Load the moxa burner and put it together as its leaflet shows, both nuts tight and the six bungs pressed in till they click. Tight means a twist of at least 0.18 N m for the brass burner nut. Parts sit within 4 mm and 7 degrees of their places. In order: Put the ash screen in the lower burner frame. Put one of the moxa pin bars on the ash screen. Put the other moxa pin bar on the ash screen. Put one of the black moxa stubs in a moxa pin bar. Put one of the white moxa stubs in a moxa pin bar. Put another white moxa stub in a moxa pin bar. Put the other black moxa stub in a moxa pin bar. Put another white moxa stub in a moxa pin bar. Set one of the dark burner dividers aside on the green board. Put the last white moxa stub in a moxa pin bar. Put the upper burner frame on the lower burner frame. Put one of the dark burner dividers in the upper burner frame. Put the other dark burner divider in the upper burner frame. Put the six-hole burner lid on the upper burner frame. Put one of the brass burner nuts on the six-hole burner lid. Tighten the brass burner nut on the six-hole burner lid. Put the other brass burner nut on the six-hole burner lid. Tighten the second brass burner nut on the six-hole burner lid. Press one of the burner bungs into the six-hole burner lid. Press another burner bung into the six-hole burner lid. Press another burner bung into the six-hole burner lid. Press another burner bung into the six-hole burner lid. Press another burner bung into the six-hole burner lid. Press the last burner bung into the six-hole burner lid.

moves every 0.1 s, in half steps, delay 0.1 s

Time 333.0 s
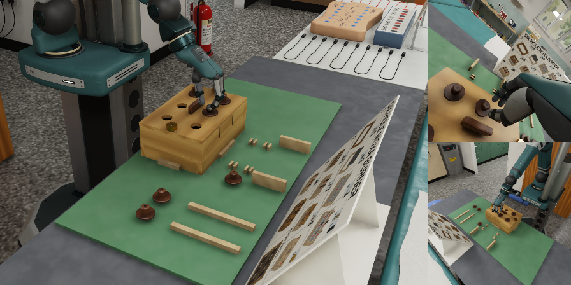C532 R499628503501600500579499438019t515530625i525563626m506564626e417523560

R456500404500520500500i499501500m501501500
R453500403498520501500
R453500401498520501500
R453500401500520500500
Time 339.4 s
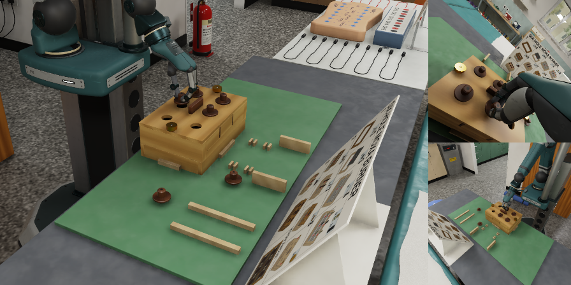C532 R484631518499600499582500443011t515534625i524559625m506560625e405518570

R500518500
R500514500
R500514500
R500516500
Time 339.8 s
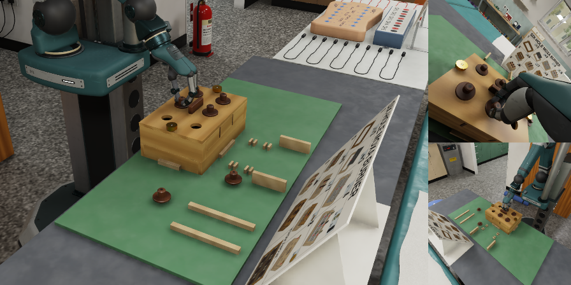C532 R484633518500600499582500443011t515533625i524558625m506559625e408519568

hold
hold
R500508500
R500502500
R500498500
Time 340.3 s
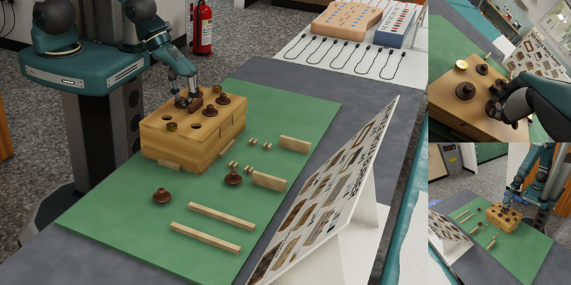C532 R484633518499600499582500443011t515533625i524558625m506559625e408519568

R500494500
hold
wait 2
R500494500t500504499i500498500m500498499
R500488500t500501500i500501500m500499500
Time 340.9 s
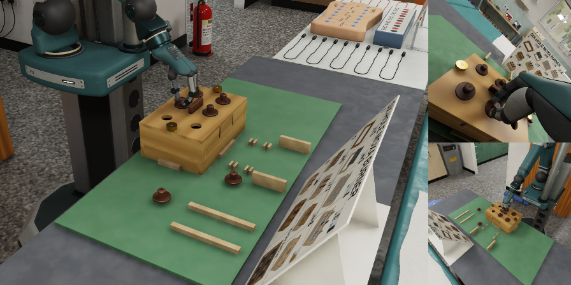C532 R484633518499600499582500443011t515533625i524558625m506560626e407519568

R500472500t500498500i500502500m500502500
R499462496t500500499i500501500m500501500
R497470482500504500500t500497500i500504500m500504500
R496484462500508500500t500493500i500508500m500507500
